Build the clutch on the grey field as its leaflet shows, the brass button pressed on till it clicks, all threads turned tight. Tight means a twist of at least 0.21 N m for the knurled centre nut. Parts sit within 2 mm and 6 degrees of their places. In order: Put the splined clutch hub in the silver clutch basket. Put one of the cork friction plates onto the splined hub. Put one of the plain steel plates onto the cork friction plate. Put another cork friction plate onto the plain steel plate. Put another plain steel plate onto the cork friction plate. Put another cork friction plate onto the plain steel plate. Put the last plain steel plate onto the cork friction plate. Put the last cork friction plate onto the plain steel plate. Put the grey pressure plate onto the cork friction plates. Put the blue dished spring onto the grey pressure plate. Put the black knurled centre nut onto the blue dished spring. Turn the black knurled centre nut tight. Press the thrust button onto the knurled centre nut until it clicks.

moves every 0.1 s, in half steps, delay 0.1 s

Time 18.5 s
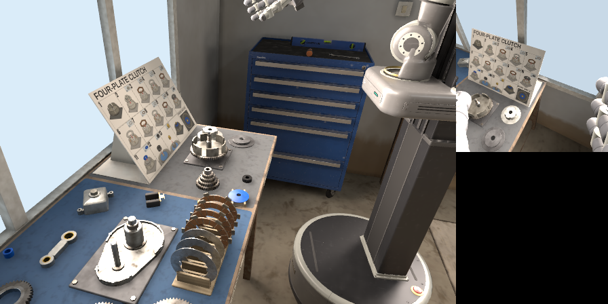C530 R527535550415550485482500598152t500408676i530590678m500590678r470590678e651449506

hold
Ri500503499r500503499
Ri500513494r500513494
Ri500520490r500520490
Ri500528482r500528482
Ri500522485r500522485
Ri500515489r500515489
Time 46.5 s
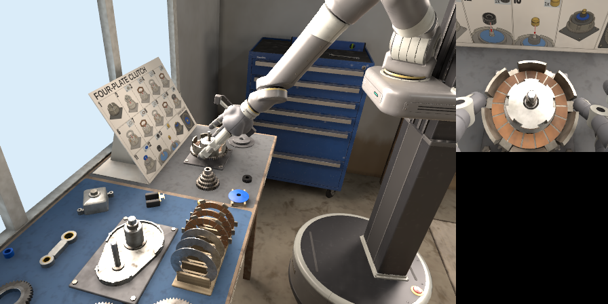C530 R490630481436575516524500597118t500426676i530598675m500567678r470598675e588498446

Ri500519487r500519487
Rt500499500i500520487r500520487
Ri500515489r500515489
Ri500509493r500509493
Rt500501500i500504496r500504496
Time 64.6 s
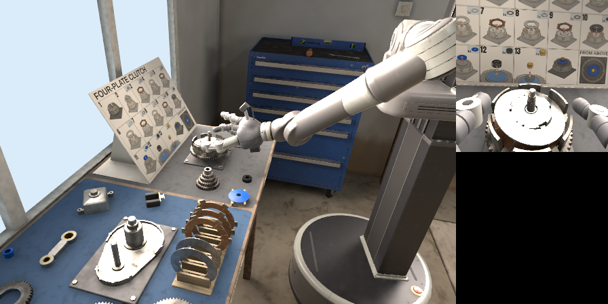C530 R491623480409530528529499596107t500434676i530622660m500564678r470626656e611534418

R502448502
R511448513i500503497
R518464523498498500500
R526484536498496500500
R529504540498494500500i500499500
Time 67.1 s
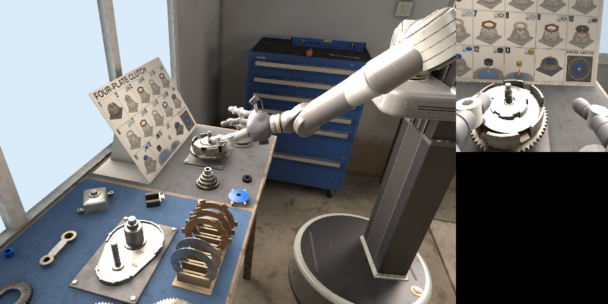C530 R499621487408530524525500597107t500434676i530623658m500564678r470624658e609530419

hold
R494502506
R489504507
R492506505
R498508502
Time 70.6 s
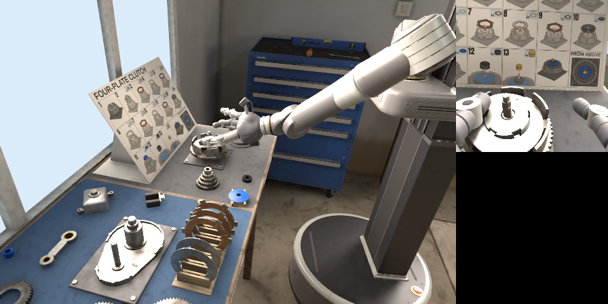C530 R491623488408530525526500596107t500434676i530623658m500564678r470624658e605533421

R500500498
R500500498
R498500498
R498494498
R500488498
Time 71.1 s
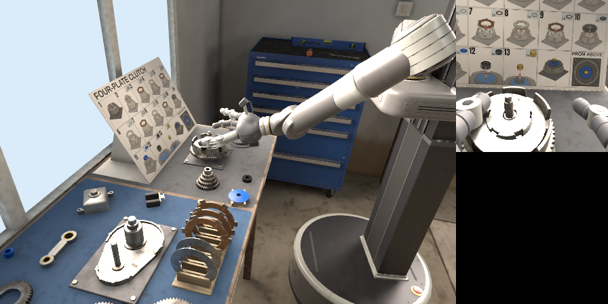C530 R491623487408530525526500596107t500434676i530623658m500564678r470624658e605533421

R500486498
R500488500
hold
hold
hold
R500474500
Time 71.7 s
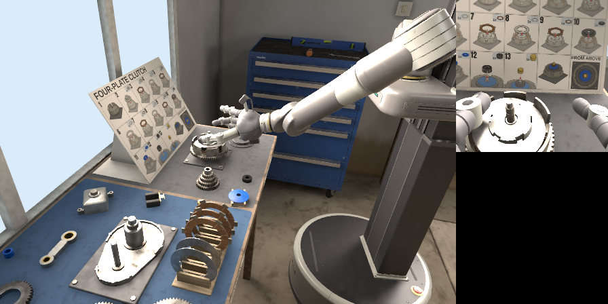C530 R491621487408530525526500596107t500434676i530623658m500564678r470624658e605531421

R500450502500504500500
R502456502500516500500
R504478504500526500500
R504494500500524500500e542530477
R504500500502522500500
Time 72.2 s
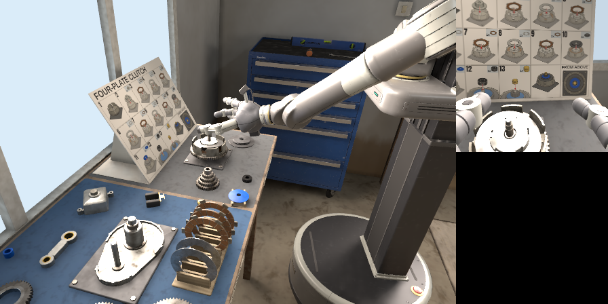C530 R491612488412530537538500592107t500434676i530623658m500564678r470624658e613527418

R504498502502520500500
R502500500500518500500e523532488
R500500502500518502500e513516493
R502502502500518500500
R502504500500518500500
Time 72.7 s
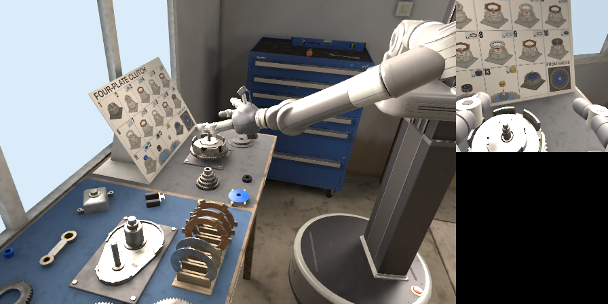C530 R492612489420530552554500584107t500434676i530623658m500564678r470624658e618533415

R502504502500518500500
R504516506500516500500
R504528504500510500500
R502534500500504500500
R500534500
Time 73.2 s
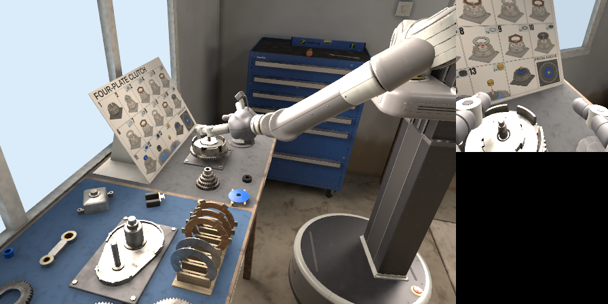C530 R493616489427530561564500577107t500434676i530623658m500564678r470624658e611529418

R500526500
R500518500
R500512500
R498508500
R498504500
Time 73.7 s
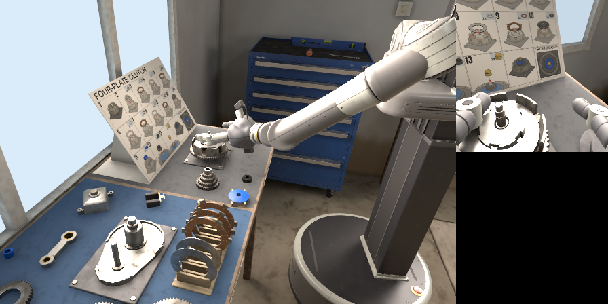C530 R493623489427530562565500576107t500434676i530623658m500564678r470624658e609534418

R500502500
R500502500
R498502500
R496500500
hold
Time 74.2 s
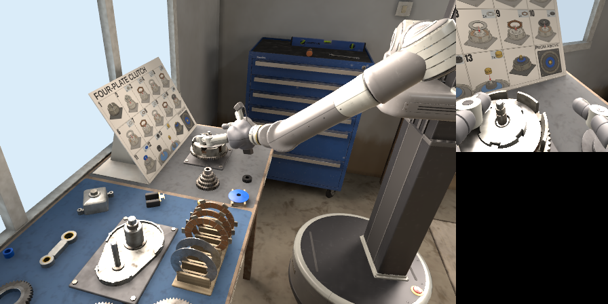C530 R492623489427530562565500576107t500434676i530623658m500564678r470624658e609535418

R498500500
R496500500
R496494500
R498488500e506490498
R500486498e506492498
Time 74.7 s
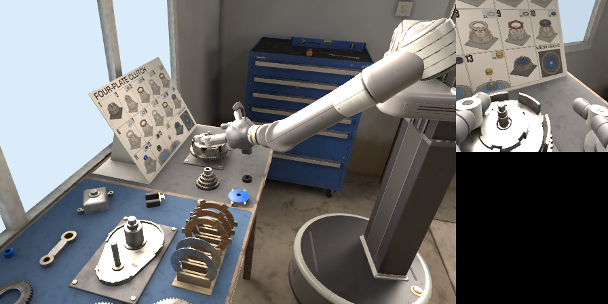C530 R492622489427530562565500576107t500434676i530623658m500564678r470624658e609534419

R500488500e506492498
hold
hold
R500500500
hold
R500496500
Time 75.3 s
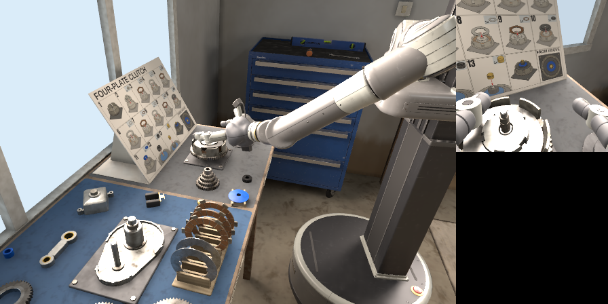C530 R492621489427530562565500576107t500434676i530623658m500564678r470624658e609533418

R502474500
R506454498
R521460487
R534480478
R532502478
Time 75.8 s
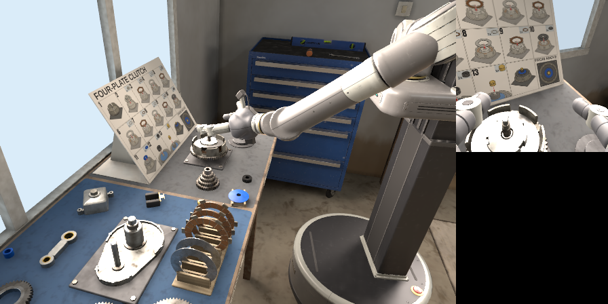C530 R496613486427530561564500576107t500434676i530623658m500564678r470624658e614525418

R525518484
R513532493
R504538498
R500532500
R500522502
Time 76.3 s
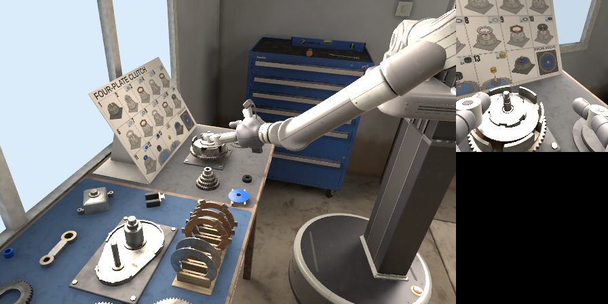C530 R499620484427530562565500576107t500434676i530623658m500564678r470624658e615530417

R500514500
R500510500
R500506500
R500504500
R500504498
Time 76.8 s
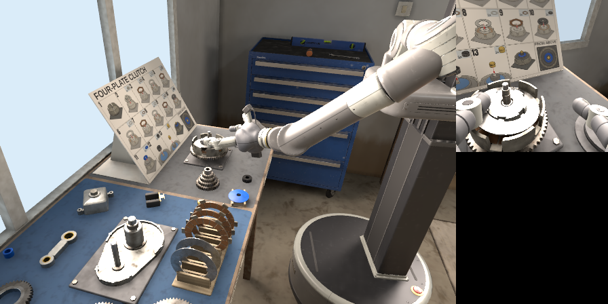C530 R499623484427530562565500576107t500434676i530623658m500564678r470624658e615532417

hold
R500500498
R500500498
hold
R498500498
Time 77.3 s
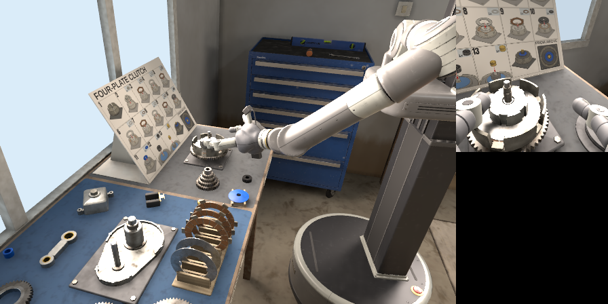C530 R499624483427530562565500576107t500434676i530623658m500564678r470624658e614532417

R498500496
hold
R500494498
R500486498
R500486500
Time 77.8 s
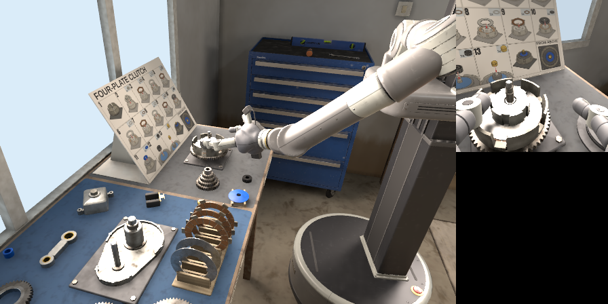C530 R499622482427530562565500576107t500434676i530623658m500564678r470624658e615531417

R500490500
R500494500
hold
hold
hold
R499482492492500499500
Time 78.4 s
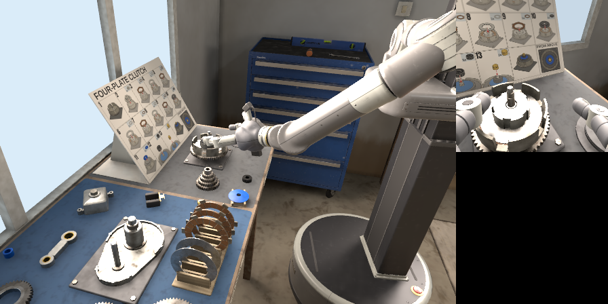C530 R499621482427530562565500576107t500434676i530623658m500564678r470624658e615530417

R499464482484500497500t500496500m500504500
R500466472476500494500t500491500m500509500
R500482466470502492500t500491500
R499490460466504492500
R499492458466504494500
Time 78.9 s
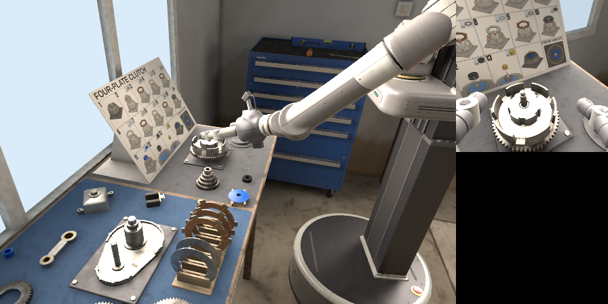C530 R499615476429543556565511575121t500427676i530623658m500571678r470624658e615514421

R499492460466504494500
R499494458464502492500
R497492458464504492500
R499494458466506492500
R499494458466506492500
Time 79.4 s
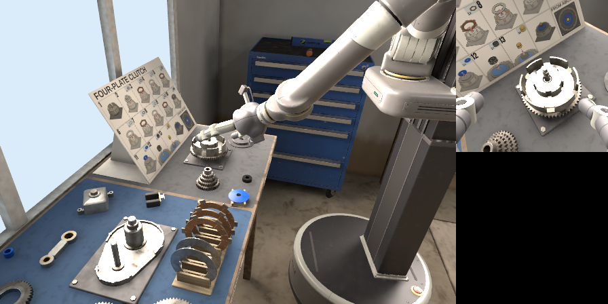C530 R499614464434563541570530565125t500425676i530623658m500573678r470624658e610496433

R499494458467506490500
R499492458467506490500
R499492458467508490500
R499494456467508490500
R499494456467508490500
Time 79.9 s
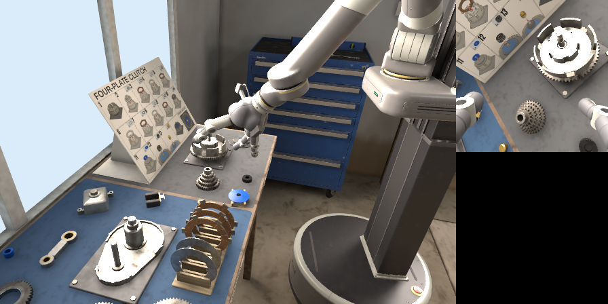C530 R499612450443580521577543547125t500425676i530623658m500573678r470624658e600481452

R499494456467508490500
R499494456467508490500
R501496456467508488500
R499496456469508488500
R499496456469510488500
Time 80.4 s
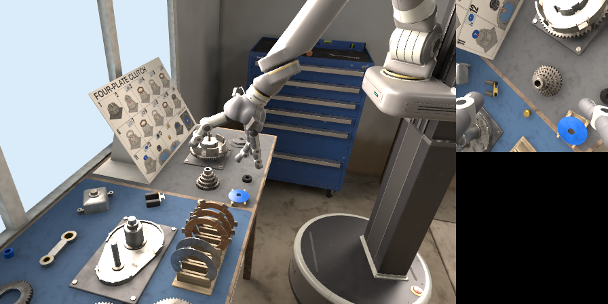C530 R498610437452588500585546526125t500425676i530623658m500573678r470624658e591477469

R501498454467510486500
R499498452467508486500
R499498454469508486500
R499498452469508484500
R501498450469508484500
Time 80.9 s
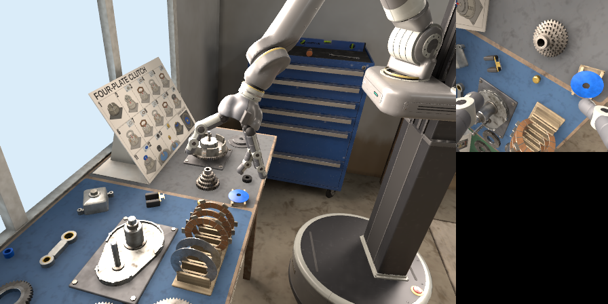C530 R498609425461590480591541506125t500425676i530623658m500573678r470624658e583478481

R499498450469510484500
R500498448469508484500
R500498446469508482500
R500500446469508480500
R502500446469506480500e457552543
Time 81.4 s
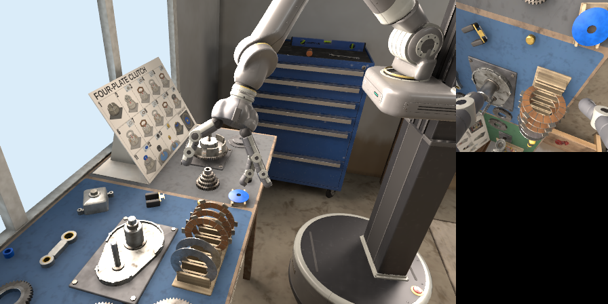C530 R498607409471586458596526488125t500425676i530623658m500573678r470624658e571486495

R502500444471506480500e459556537
R502500446473506482500e460560533
R499500454477504484500e466556528
R500500466483502487500e475544518
R501500478489500491500e483530511
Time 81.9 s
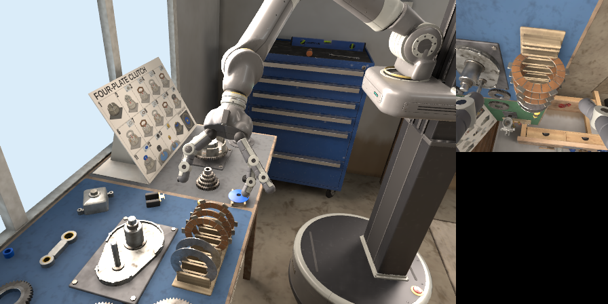C530 R498606394482577439597504477125t500425676i530623658m500573678r470624658e561500503

R501500490494500496500
hold
R502502500498500500500
hold
hold
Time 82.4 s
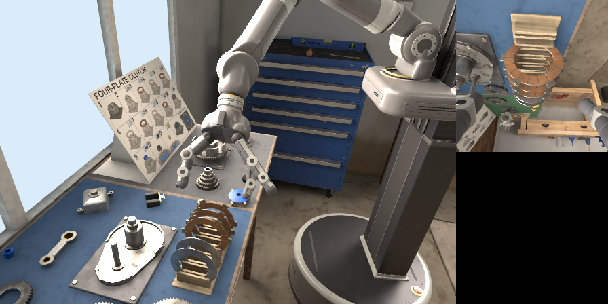C530 R498606391485574435597499477125t500425676i530623658m500573678r470624658e559504505

R500530496
R501558492
R499570492
R498562496
R500550498
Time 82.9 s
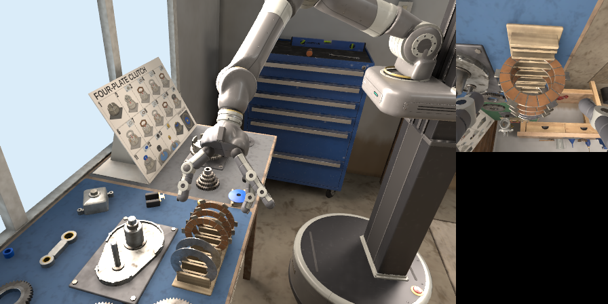C530 R498616390486574435597499477125t500425676i530623658m500573678r470624658e556512503

R500540498
R500526500
R502512500
R502504500
hold
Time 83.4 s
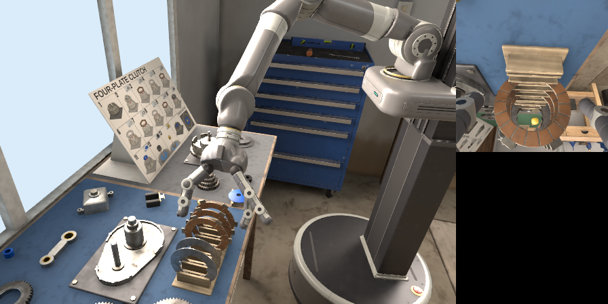C530 R498626390485574434597499477125t500425676i530623658m500573678r470624658e554519502

hold
hold
Rt500506500m500495500r500501499
Rt500512500m500488500
Rt500505500i500501499m500495501r500500499
Rt500501500m500497500r500501499
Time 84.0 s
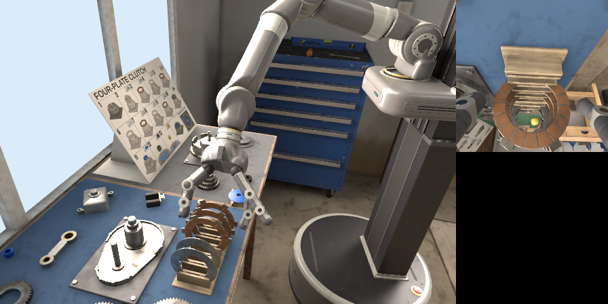C530 R498626389485574434597499477112t500431676i530623658m500567678r470623658e554519502

Rt500498501m500495501
Rt500502501i500499501m500489501r500501499
Rt500505501i500494505m500487501r500495504
Ri500491507m500490501r500492506
Rt500509500i500491507m500489500r500492506
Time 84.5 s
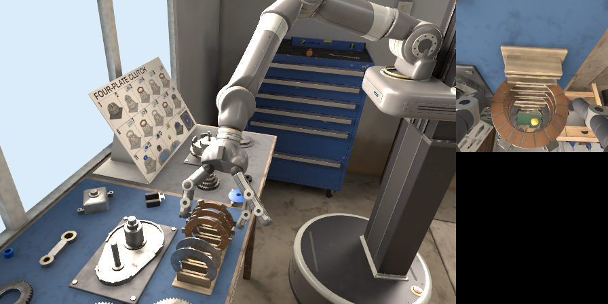C530 R498626389485574434597499477111t500429676i530621660m500563679r470619662e554519502

Ri500492506r500495504
Ri500492505
R500496502i500493504r500500499
R500476504502500500500
R499454510506498500500i500493504m500488500r500498501
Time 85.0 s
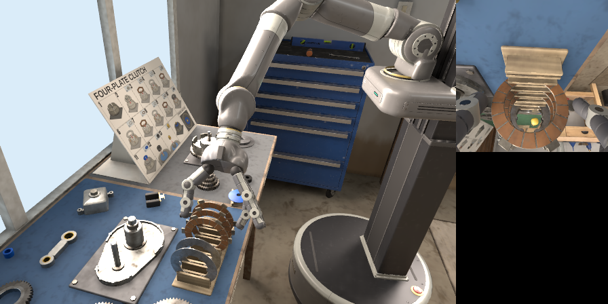C530 R498626390485574435597499477110t500430676i530606671m500564678r470608670e554517502

R497448522512496501500t500507501i500493504r500492504
R495454538520496499500
R494464552526494500500
R494472564532490500500i500497501r500494503
R493478572536490500500t500508501r500494503
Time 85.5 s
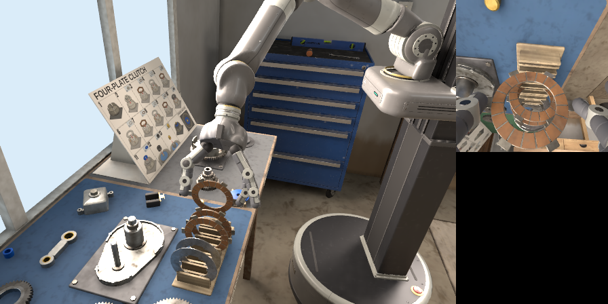C530 R497615398487583445598502480110t500430676i530600675m500563678r470600674e560504500

R491480576536492500500e531456464
R491480578536492500500i500497501
R491480580536492500500
R490482582538490499500
R492484582538490499500
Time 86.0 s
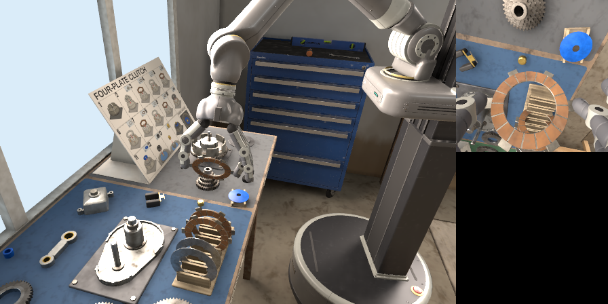C530 R495609422490597477599508492110t500430676i530595676m500563678r470595676e568492491

R493488580536492500500
R492490582536492500500
R493492580538490501500
R493494578538490501500
R493496576538492501500
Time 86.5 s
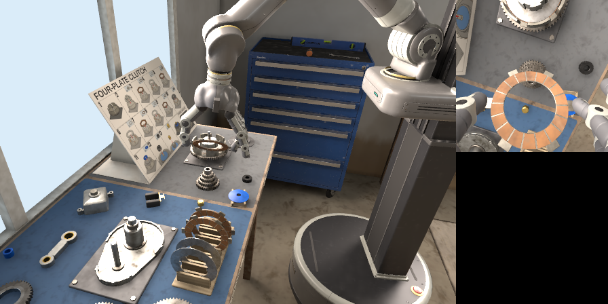C530 R493606445491599509600509504110t500430676i530595676m500563678r470595676e571489486

R493500574538492501500
R493504570536492500500
R494508564536490500500
R496510560538490501500
R496514556538492501500
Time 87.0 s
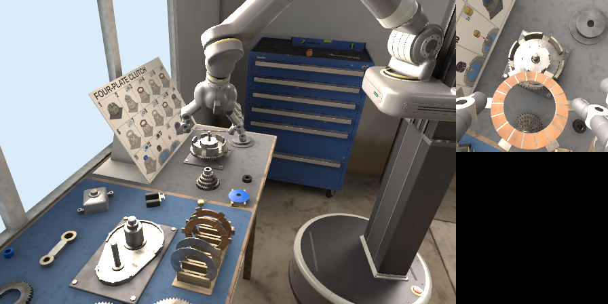C530 R491606465488591540599506515110t500430676i530595676m500563678r470595676e572492478

R497520550536492500500
R495524544536490500500
R498530534534492500500
R498536524530492500500
R499542516522494501500
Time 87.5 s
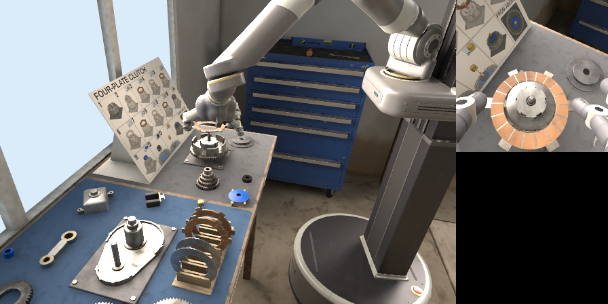C530 R490612477484574566597500524110t500430676i530595676m500563678r470595676e570502467

R499542510514496501500
R502532506
R502522502
R500510500
hold
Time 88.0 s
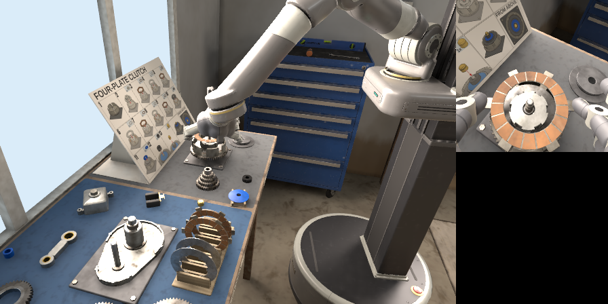C530 R490620479482567572596497526110t500430676i530595676m500563678r470595676e569509463

R500500500
hold
hold
R500508500
R500516500498502502500
R500518502
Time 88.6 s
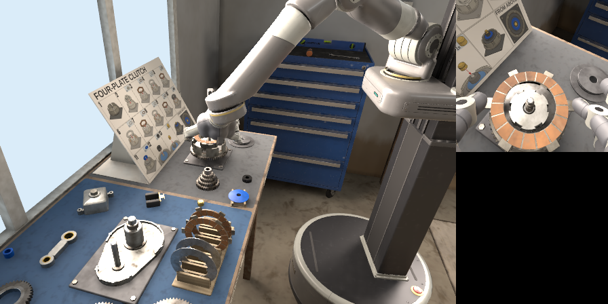C530 R490621479482568572596498526110t500430676i530595676m500563678r470595676e568509463

R500516502498500500500
R500516500
R500516500
R500518500
R500516500
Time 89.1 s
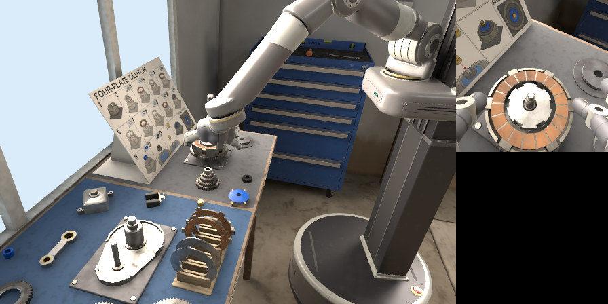C530 R490627479482568571597499526110t500430676i530595676m500563678r470595676e567513463

R500512500
R500508500t500506501m500492500
Rt500502500m500497500
Rt500499500m500501500
Rt500498500m500502500
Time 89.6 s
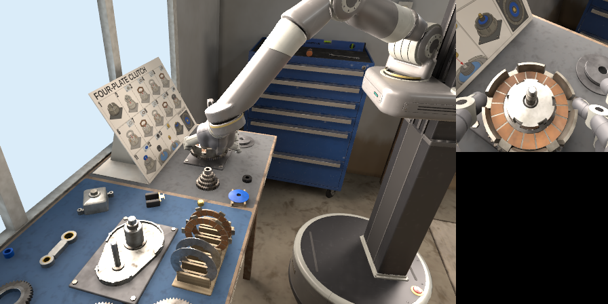C530 R490629479482568571597499526112t500429676i530595676m500564678r470595676e566514463

Rt500497500m500503500
Rt500496501m500504500
Rt500491501i500514493m500512500r500515492
Rt500493500i500520489m500510500r500517491
Rt500496500i500522486r500521487
Rt500501499i500516489r500515489
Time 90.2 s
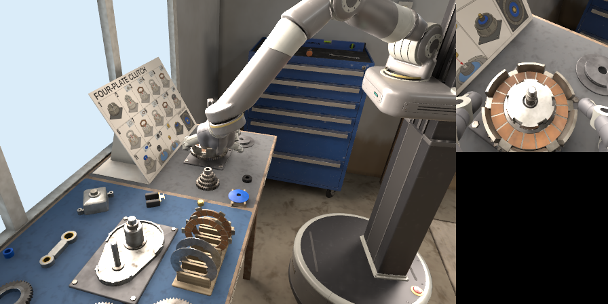C530 R490629479482568571597499526132t500420676i530609669m500576678r470609669e566514463

Rt500501500i500511491m500501500r500512490
Ri500507494r500508493
Rr500505496
Ri500505496r500503498
Rt500500499
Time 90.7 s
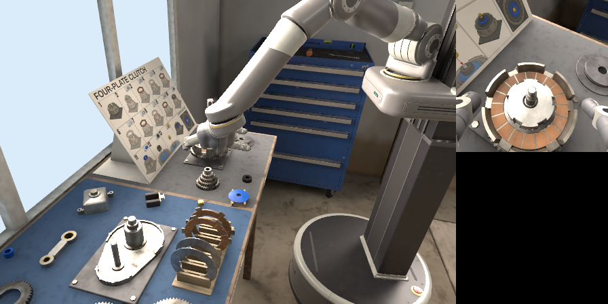C530 R490629479482568571597499526133t500421676i530620661m500577678r470623658e566514463

R500496500
R502472496498500500500i500501499
R507448490494500500500t500504500m500496500
R514446475486502499500t500512500m500488500
R523456459480504499500t500503501i500499501m500496501r500499501
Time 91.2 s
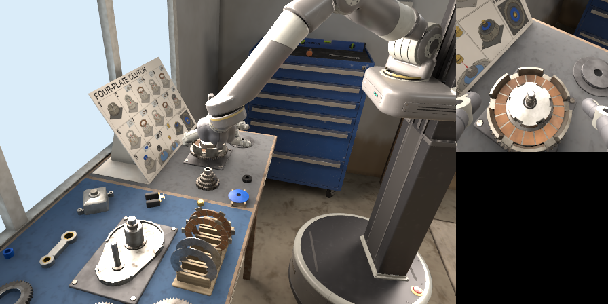C530 R490623478482570569597499526131t500422676i530625657m500576678r470625657e568509464

R526470444472504498500t500501500i500500499m500498500r500500499
R529480428466504498500t500505500i500500499m500496500
R529482422464506498500t500499500i500499500m500494500r500500499
R526482418464506498500t500501500i500501499m500499500r500503497
R520484413464506498500t500503500i500501500m500498500
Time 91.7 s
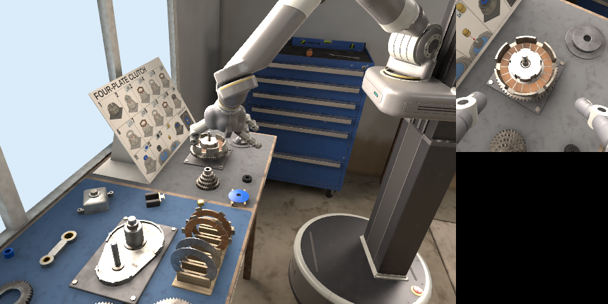C530 R498615458485588546598505521115t500428676i530624657m500566678r470620661e573494472

R516484411462508497500
R512484409462508497500t500504500
R508482408462508497500t500502500i500498501m500497500r500504497
R506484406462510497500t500505500i500496503m500492500r500501499
R503486404462510497500t500500499i500500499m500499500r500504497
